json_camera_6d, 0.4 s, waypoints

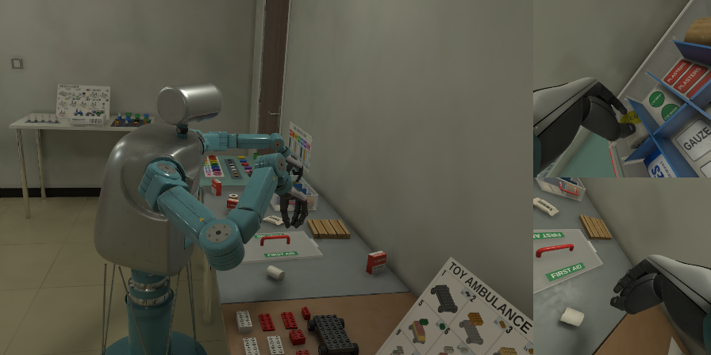R 75 138 1280, -7 95 30, 82 -12 56, 8, tips 15 35 124, 21 58 126, 4 59 125. L 133 10 2091, -9 88 47, -98 -1 -17, 12, tips 15 -28 124, 15 -65 126, 7 -43 75. Base. Camera 1482, 7 -95 -30
{"right": {"position": [0.075, 0.138, 1.280], "rotation": [-0.572, -0.281, 0.771, 0.818, -0.118, 0.564], "gripper": 0.008, "thumb": [0.015, 0.035, 0.124], "index": [0.021, 0.058, 0.126], "middle": [0.004, 0.059, 0.125]}, "left": {"position": [0.133, 0.010, 2.091], "rotation": [0.149, 0.481, -0.864, -0.985, -0.008, -0.175], "gripper": 0.012, "thumb": [0.015, -0.028, 0.124], "index": [0.015, -0.065, 0.126], "middle": [0.007, -0.043, 0.075]}, "base": [0.000, 0.000, 0.000]}

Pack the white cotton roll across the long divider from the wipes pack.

{"right": {"position": [0.075, 0.138, 1.280], "rotation": [-0.572, -0.281, 0.771, 0.818, -0.118, 0.563], "gripper": 0.008, "thumb": [0.015, 0.036, 0.125], "index": [0.021, 0.058, 0.126], "middle": [0.004, 0.059, 0.125]}, "left": {"position": [0.132, 0.021, 2.095], "rotation": [0.150, 0.481, -0.864, -0.985, -0.008, -0.175], "gripper": 0.012, "thumb": [0.015, -0.027, 0.124], "index": [0.015, -0.065, 0.126], "middle": [0.006, -0.043, 0.075]}, "base": [0.000, 0.000, 0.000]}
